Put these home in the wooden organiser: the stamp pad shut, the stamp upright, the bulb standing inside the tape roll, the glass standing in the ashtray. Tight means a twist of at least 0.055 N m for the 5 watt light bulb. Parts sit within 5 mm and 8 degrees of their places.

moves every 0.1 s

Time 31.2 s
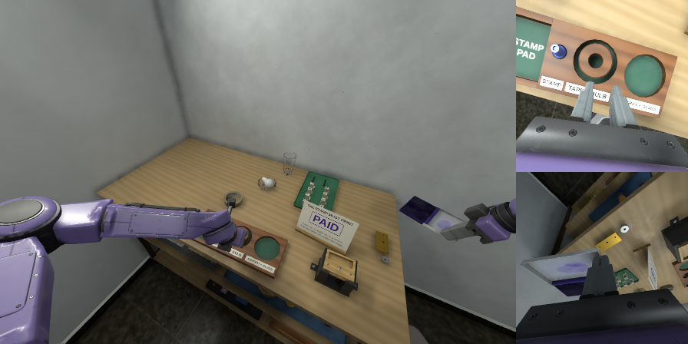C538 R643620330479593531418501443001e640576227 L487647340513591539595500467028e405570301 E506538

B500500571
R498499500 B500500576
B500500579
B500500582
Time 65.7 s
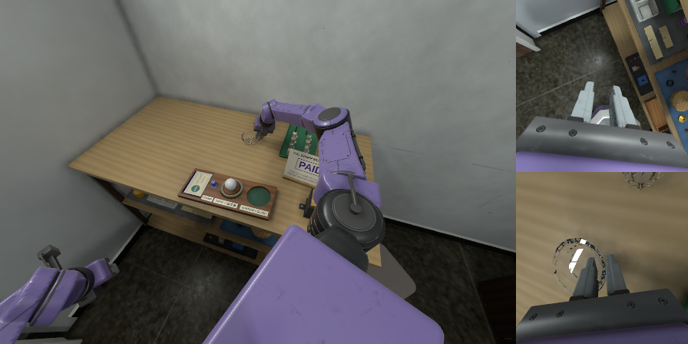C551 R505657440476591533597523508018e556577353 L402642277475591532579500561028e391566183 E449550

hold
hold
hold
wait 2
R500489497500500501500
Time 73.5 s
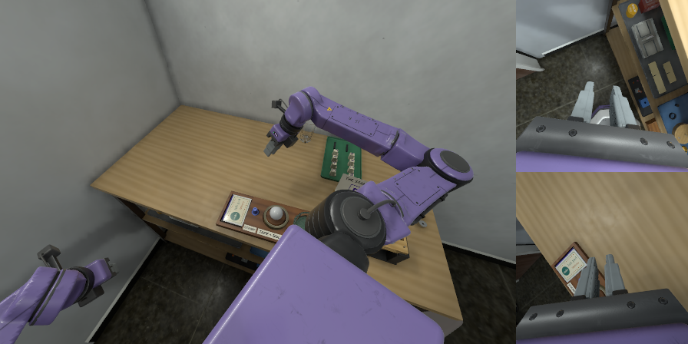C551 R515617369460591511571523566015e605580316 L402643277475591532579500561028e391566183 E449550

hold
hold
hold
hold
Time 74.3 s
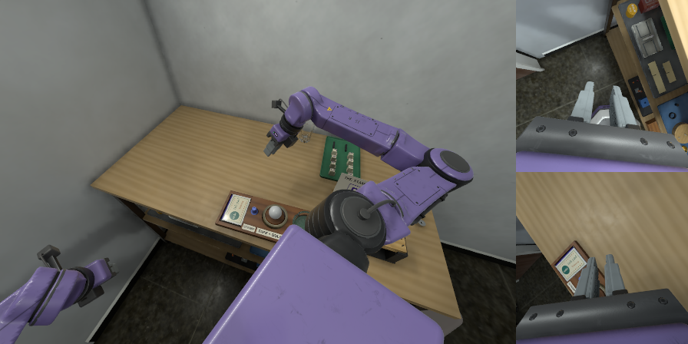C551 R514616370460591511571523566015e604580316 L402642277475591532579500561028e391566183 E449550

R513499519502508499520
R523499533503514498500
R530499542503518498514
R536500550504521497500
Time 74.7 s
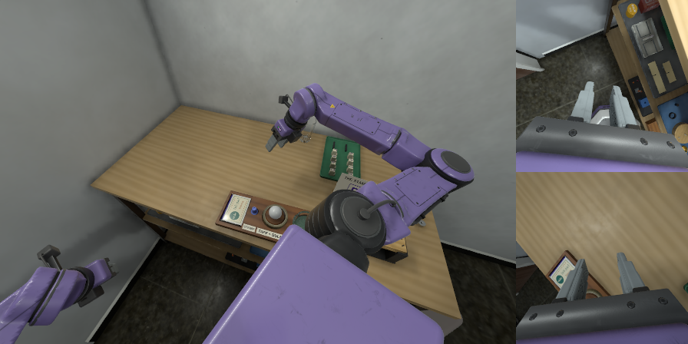C551 R521616379464591518580520557049e604580316 L402642277475591532579500561028e391566184 E449550

R538500552504522496514
R539502553504522496500
R539503553504523496514
R540505553504523495500e493494513
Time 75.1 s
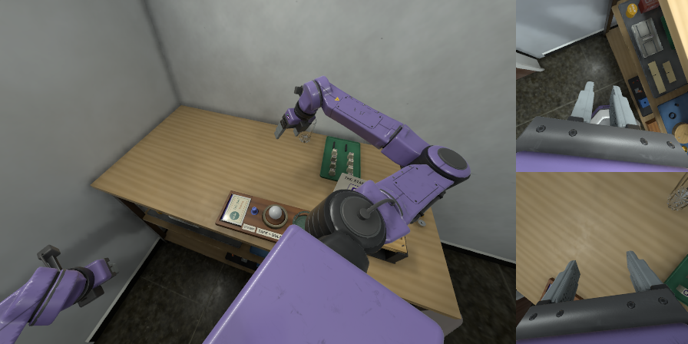C551 R534617397474592530592515535077e603579318 L402642277475591532579500561028e391566183 E449550

R540506553503523495513e491492516
R540506553503523495500
R540506553503523495500
R540507552503523494500
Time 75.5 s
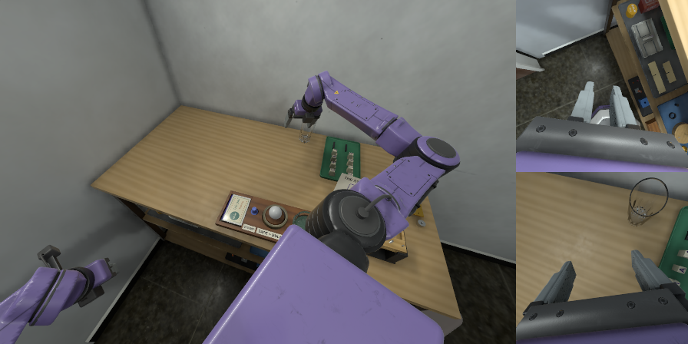C551 R547619415488592538599509509090e600577324 L402643277475591532579500561028e391566183 E449550

R540507552502523494500
R540509550502523494500
R537511547502522494500
R530515537501517495500
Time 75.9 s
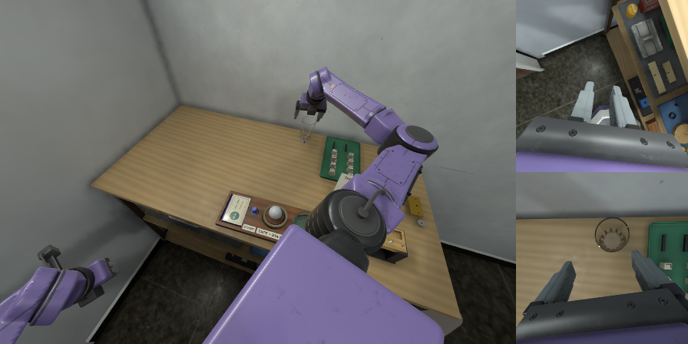C551 R561622432504591541598503483090e592575333 L402643277475591532579500561028e391566183 E449550

R520517526501512496500
R511513514
hold
hold
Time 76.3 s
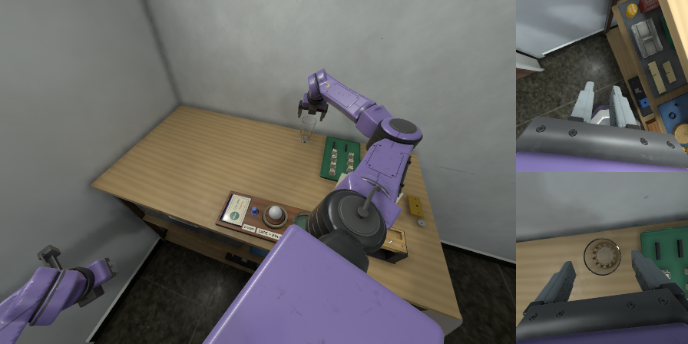C551 R566626439512591540596500472090e587575338 L402643277475591532579500561028e391566183 E449550

hold
R500508502500500500497
R501517505
R501524508
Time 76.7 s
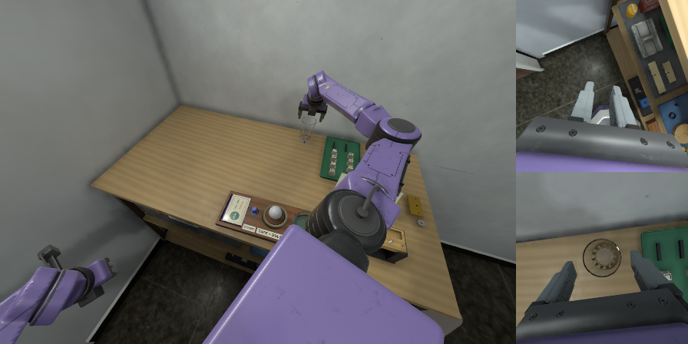C551 R566629440512591540596500472087e587575338 L402643277475591532579500561028e391566184 E449550

R502526509501500500495
R502524509
R502520508
R502512505
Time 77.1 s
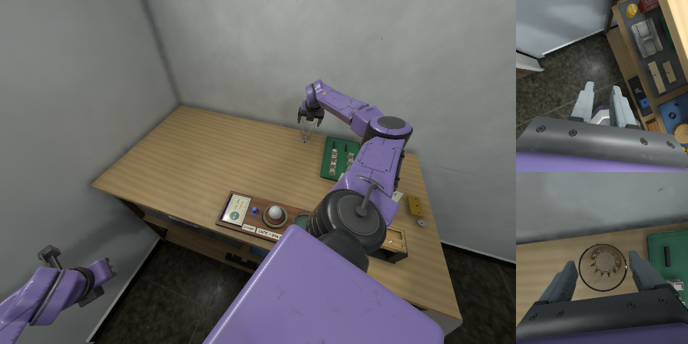C551 R567637443512591541596500472082e583575341 L402643277475591532579500561028e391566183 E449550

hold
hold
hold
R500500500500500500460
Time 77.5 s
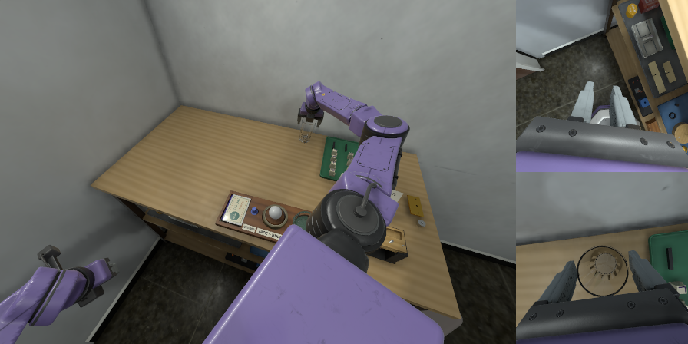C551 R567639444512590541596500472082e583575341 L402643277475591532579500561028e391566184 E449550

R500500500500500500460
R500500500500500500460
R500500500500500500490
R500500500500500500490
R500500500500500500490
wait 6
R501500500
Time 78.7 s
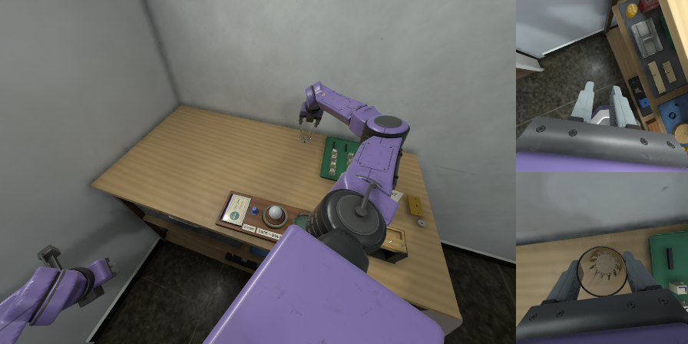C551 R567639444512590541596500472067e583575341 L402643277475591532579500561028e391566184 E449550

hold
hold
R500490499
R500479496
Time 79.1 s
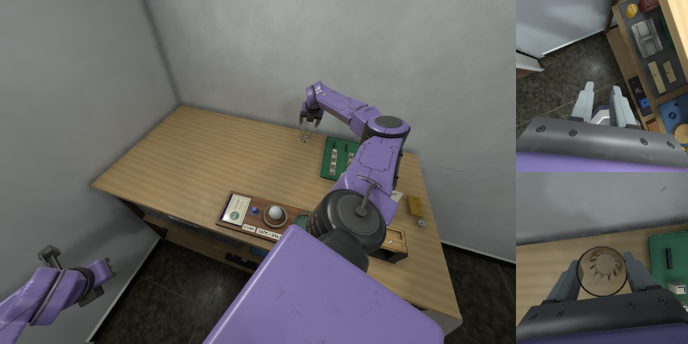C551 R567637443512590541596500472067e583575341 L402643277475591532579500561028e391566183 E449550

R497465490
R497456484
R497456485
R499464490
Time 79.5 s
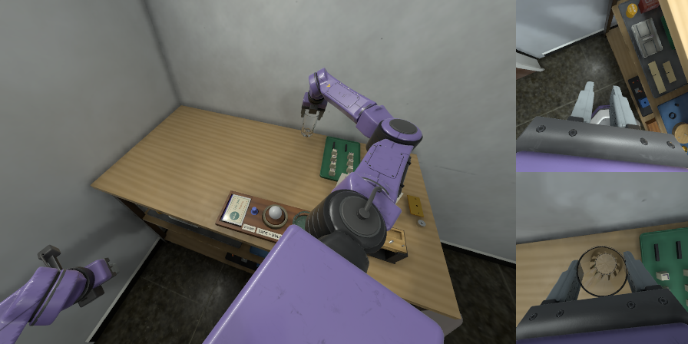C551 R567624439512590541596500472067e587575338 L402643277475591532579500561028e391566184 E449550

R500478496
hold
R500496500
hold
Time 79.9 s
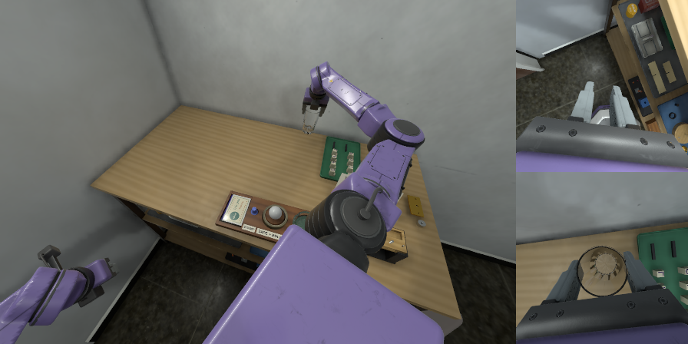C551 R567620438512591541596500472067e588575337 L402643277475591532579500561028e391566183 E449550

hold
hold
hold
B499500499
B491500494
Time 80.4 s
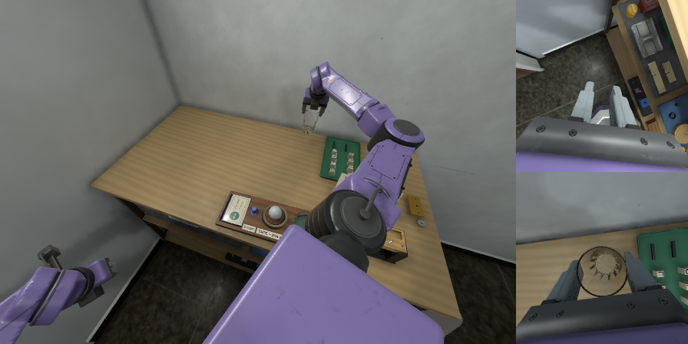C551 R567620439512590541596500472067e588575337 L402643277475591532579500561028e391566183 E449550

B477500484
B462501474
R507497496 L505496497 B450502465
R506497496501500501500 B443502461
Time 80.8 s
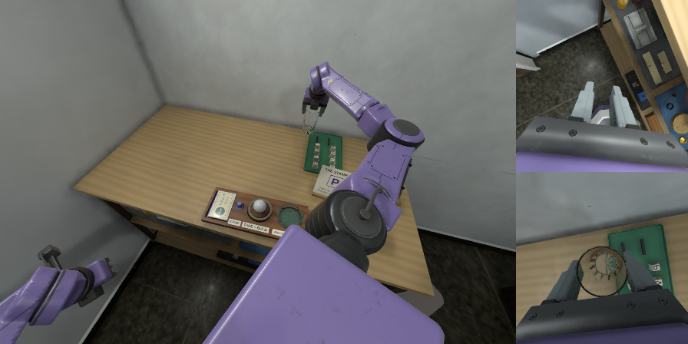C551 R567620438512591541596500472067e589575336 L402643277475591532579500561028e391566183 E449550

B443502463
B449501467
B460501473
L497502501 B475501482
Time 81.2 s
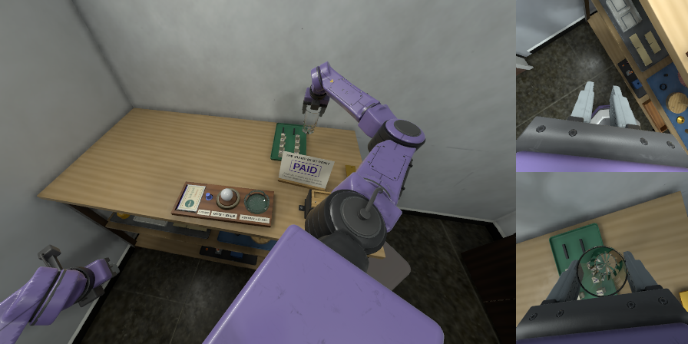C550 R567620439511590542596501472067e587575337 L401642277474591532579501561028e390566184 E449551

R496500502 L497502501 B489500493
B488500501
B476500502
R501498497 B460500501
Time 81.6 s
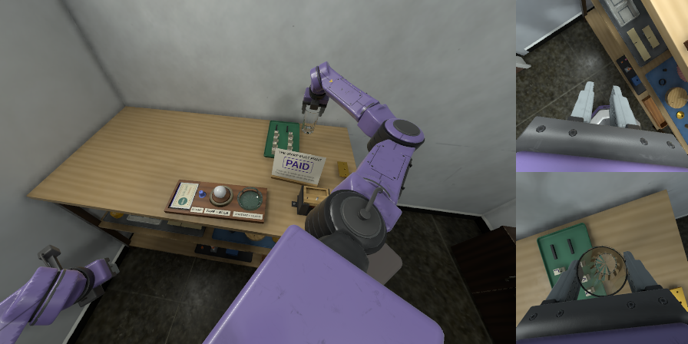C551 R567621438512591541596499472067e591575335 L403644276475592531579500561028e393565181 E449550

B448500502
B442500502
B443500502
B449500502
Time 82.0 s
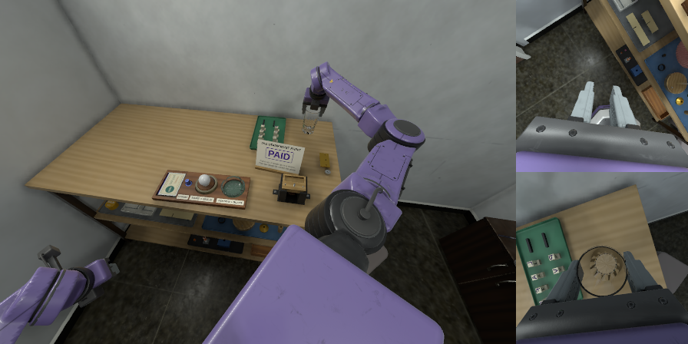C550 R566620439511590542596501472067e587575338 L401642277474591532579500561028e389566184 E449551

B460500502
B475500501
hold
hold
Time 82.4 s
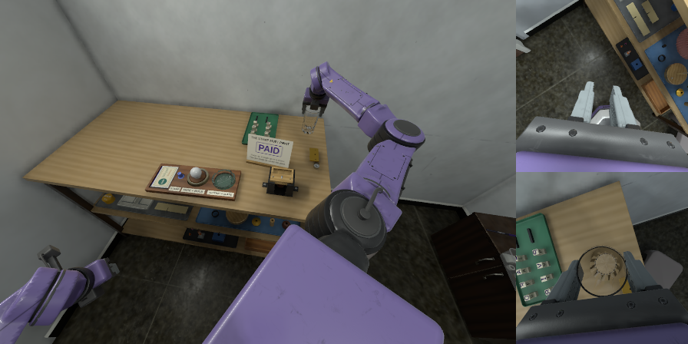C550 R566620439511590542596501472067e587575338 L401642277474591532579501561028e389566184 E449551

hold
hold
hold
hold
